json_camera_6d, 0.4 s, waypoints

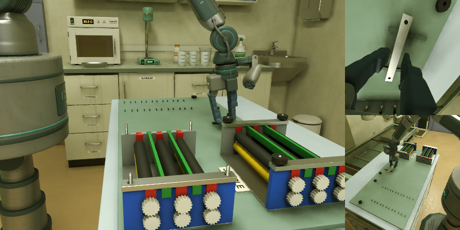R 186 10 865, 15 94 30, 98 -19 11, 29. Base. Camera 296, 1 -96 -28
{"arm": {"position": [0.186, 0.010, 0.865], "rotation": [-0.165, -0.277, 0.946, 0.975, -0.189, 0.115], "gripper": 0.029}, "base": [0.000, 0.000, 0.000]}

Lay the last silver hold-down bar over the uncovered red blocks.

{"arm": {"position": [0.185, 0.030, 0.871], "rotation": [-0.160, -0.278, 0.947, 0.976, -0.187, 0.110], "gripper": 0.029}, "base": [0.001, -0.001, 0.000]}
